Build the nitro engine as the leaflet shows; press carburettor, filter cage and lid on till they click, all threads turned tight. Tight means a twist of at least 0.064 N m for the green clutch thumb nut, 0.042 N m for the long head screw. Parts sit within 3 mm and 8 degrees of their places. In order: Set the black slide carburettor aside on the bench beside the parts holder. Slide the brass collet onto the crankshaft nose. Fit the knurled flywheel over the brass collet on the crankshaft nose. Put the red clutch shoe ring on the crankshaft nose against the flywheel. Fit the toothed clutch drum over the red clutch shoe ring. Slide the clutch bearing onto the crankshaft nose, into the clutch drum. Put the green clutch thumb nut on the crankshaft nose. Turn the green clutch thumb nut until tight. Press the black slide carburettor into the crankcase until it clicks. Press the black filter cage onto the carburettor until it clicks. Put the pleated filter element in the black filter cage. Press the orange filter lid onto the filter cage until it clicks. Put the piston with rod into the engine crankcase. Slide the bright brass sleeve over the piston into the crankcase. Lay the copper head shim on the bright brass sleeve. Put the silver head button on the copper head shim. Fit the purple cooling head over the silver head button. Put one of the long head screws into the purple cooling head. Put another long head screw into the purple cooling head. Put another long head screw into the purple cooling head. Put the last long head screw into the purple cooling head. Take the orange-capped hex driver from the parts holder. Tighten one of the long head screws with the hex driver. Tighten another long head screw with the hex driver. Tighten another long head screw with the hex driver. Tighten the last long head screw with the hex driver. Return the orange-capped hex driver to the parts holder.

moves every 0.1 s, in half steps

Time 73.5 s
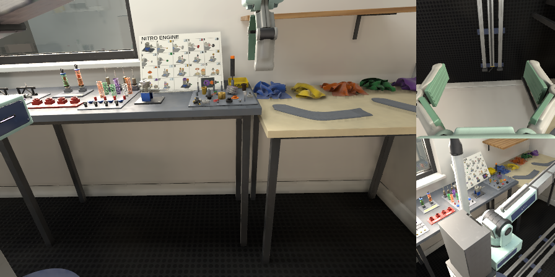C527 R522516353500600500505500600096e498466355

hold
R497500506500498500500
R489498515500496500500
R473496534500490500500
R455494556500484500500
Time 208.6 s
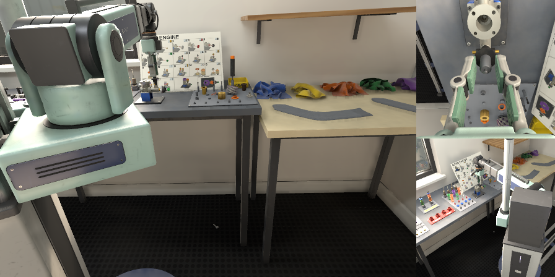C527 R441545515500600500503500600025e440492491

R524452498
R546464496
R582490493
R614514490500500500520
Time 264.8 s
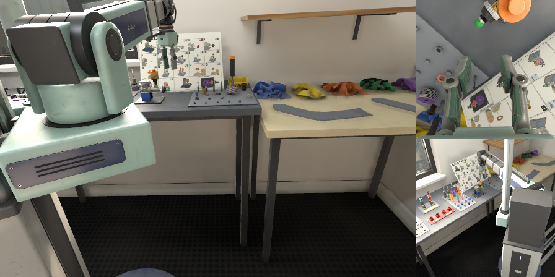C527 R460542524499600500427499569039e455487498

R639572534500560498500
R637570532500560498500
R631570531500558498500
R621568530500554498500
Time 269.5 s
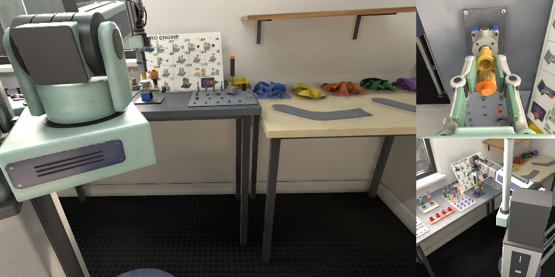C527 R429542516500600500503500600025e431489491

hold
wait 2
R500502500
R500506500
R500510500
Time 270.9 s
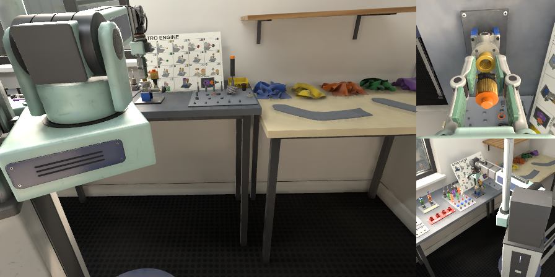C527 R429548516500600500503500600025e431494491

R500514500
R500514500
R500514500
R500514500
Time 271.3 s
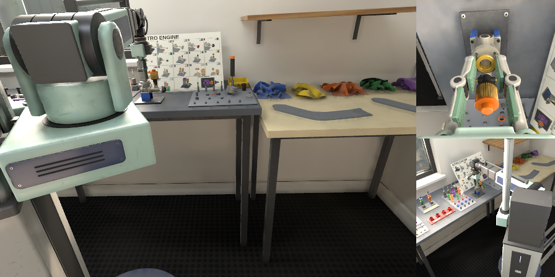C527 R429550516500600500503500600025e431496491

hold
hold
hold
R500500500
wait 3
R500500500500500500511
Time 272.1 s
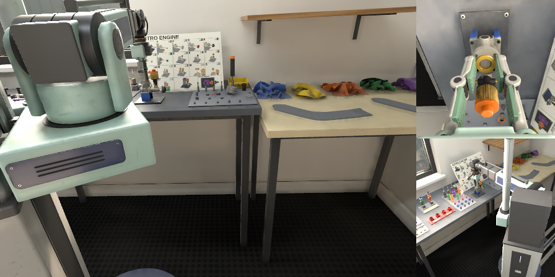C527 R429551516500600500503500600025e431496491

hold
hold
hold
R500498500
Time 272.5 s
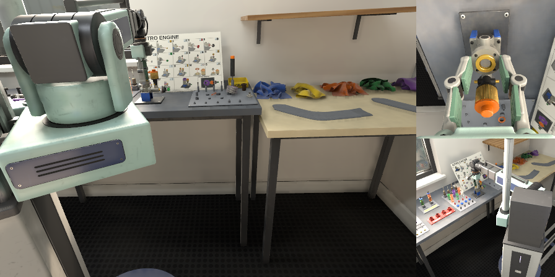C527 R429551516500600500503500600037e431496491

R500492500
R502476500
R504446500500498496500
R510418501501496494500
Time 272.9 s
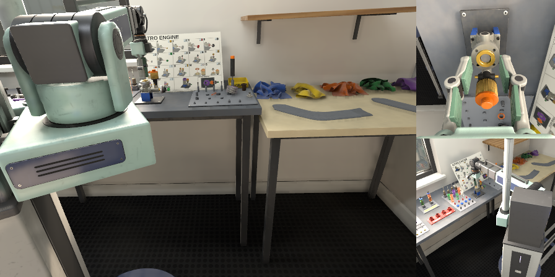C527 R430546516501600500503500600037e431494491

R518398502501494490500
R537402505501494486503
R561432509501492484500
R589474510501492484500
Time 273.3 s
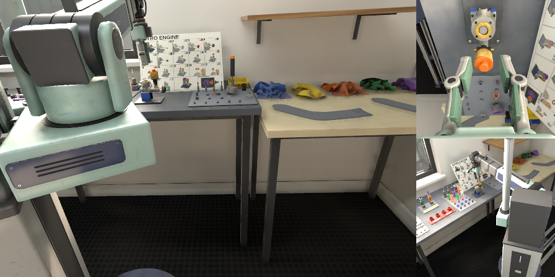C527 R436533517508600501499499600040e431482492

R614520514501492484500
R632552517500492482500
R640572518500492482500
R644578518500492482500
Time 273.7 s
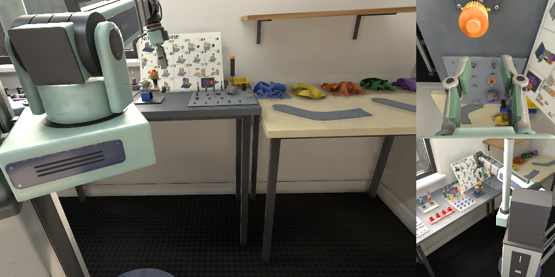C527 R455540519516599502495499600039e443486493

R646580517500492482500
R646580517500492482500
R646580519500492482500
R644580518500492482500
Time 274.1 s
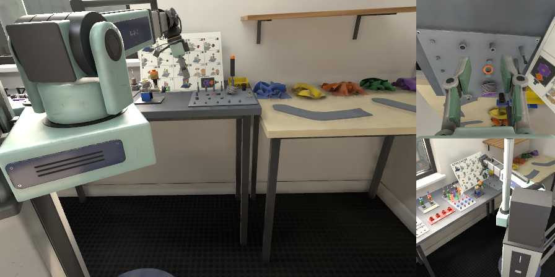C527 R478552522525597502490500600039e457497496

R640580518500492482500
R630578517499492484500
R610572515499494486500
R583562511499496490500
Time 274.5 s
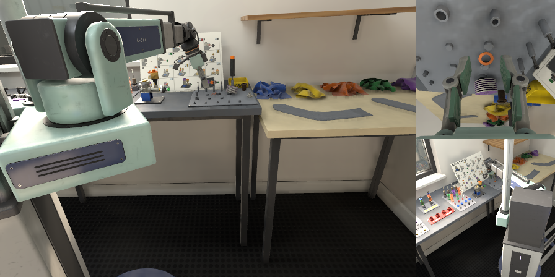C527 R497564524532595503487501599040e471508498

R555548505
R530532503
R514520501
hold
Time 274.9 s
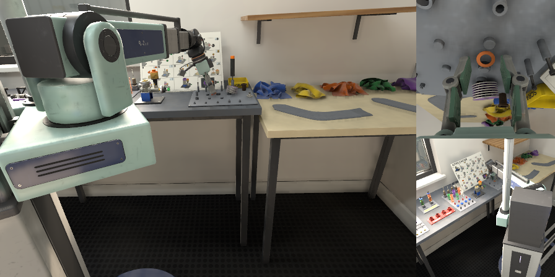C527 R502569525534594503486502599040e476514499

hold
R500500500
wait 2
R500500502496498498500
R500502502494498497500
R500504502492498495500
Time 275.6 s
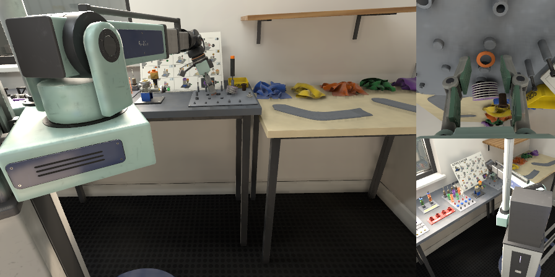C527 R502569525535594502486503599039e475515500

R502506502
R502508500
R504510500
R504510500
